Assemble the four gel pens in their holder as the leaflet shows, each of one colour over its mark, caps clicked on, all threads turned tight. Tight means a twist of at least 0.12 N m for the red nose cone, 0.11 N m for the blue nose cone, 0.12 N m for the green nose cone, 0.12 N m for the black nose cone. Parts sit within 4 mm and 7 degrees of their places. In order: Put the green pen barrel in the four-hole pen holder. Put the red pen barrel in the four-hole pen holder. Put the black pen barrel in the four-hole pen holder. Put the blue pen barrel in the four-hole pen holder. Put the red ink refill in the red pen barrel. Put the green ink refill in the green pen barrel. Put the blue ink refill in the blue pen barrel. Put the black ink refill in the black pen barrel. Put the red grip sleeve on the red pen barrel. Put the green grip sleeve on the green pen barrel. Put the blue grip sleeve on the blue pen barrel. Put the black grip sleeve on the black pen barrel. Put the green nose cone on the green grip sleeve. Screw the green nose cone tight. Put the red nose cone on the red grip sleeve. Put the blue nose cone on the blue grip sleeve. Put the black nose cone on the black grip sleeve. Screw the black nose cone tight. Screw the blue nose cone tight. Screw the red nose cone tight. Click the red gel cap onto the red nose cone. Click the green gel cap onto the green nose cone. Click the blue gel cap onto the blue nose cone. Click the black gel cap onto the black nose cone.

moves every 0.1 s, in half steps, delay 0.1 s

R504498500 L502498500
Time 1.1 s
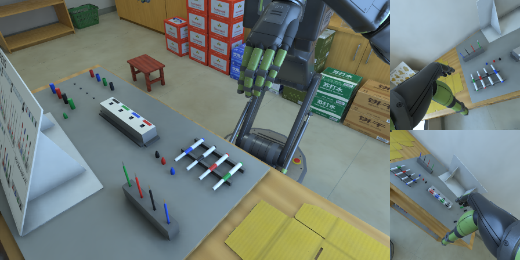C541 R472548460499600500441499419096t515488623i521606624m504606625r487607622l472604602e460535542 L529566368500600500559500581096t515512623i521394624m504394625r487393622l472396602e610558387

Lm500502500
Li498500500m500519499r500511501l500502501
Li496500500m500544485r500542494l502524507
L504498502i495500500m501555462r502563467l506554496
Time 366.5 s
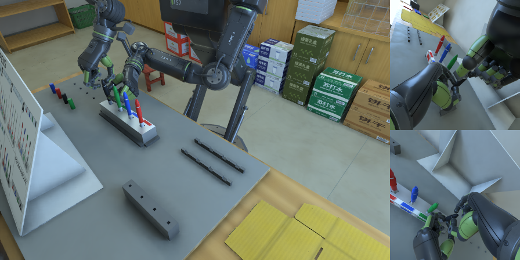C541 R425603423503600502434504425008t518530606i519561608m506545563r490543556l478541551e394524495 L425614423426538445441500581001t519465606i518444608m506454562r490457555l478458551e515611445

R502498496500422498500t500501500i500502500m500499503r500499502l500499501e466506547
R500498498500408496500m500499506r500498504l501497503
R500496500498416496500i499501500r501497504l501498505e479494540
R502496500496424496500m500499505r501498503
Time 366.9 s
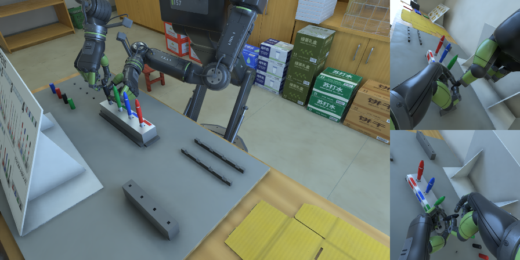C541 R425604423502600504472504404007t518531606i519562608m506544566r490542558l478540552e389525502 L425614423426538445441500580001t519465606i518444608m506454562r490457555l478458551e515611445

R504496498496430498500r500500502l500500503
R504498498498438498500m500500502r500500502
R504496498498440498500m500500502e481552511
R504498498496438496500r500500502l500500501e477584508
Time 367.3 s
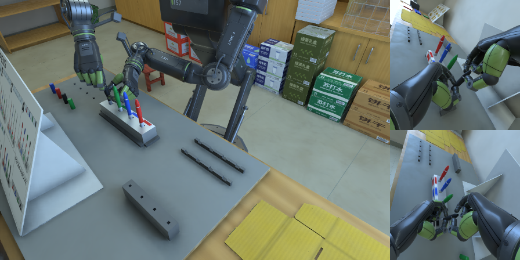C541 R425604423502600504523503403007t518531606i518563608m506543571r490540562l478539557e386526507 L425614423426538445441500581001t519465606i518444608m506454562r490457555l478458551e515611445

R504498500496430496500m500500501e482602505
R504496500496424498500e495602486
R506498500496416498500e515592465
R506498500496406496500
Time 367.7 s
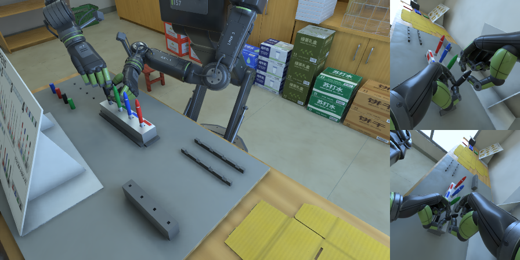C541 R425604422502600503572500431007t518531606i518563608m506543572r490540564l478539558e383545507 L425614423426538445441500580001t519465606i519444608m506454562r490457555l478458551e515611445

R506498500496398496500
R508500501496394498500
R506498500496390498500t500505500i501494499m500500502r500500502l501500502e574496405
R506498502496388498500
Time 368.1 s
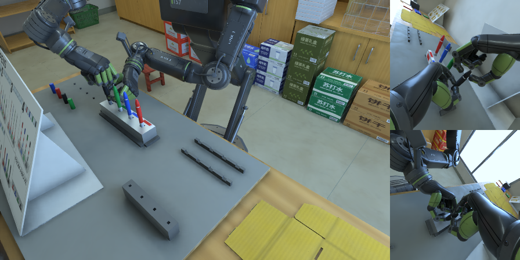C541 R425604423503600502599497489007t518531606i518563608m506543572r490540564l478539558e392555494 L425614423426538445441500581001t519465606i519444608m506454562r490457555l478458551e516610445

R504494502498402500500i501495500r500500502
R504494502500444502500t500498500i500499500 Lt500490495
R502496502500482502500t500502498i501496498m500500499r500500499l500500499 Lt500493497i502508495
Rt500506496i501493496m500500497r500500497l500500497 Lt499496498i501505497
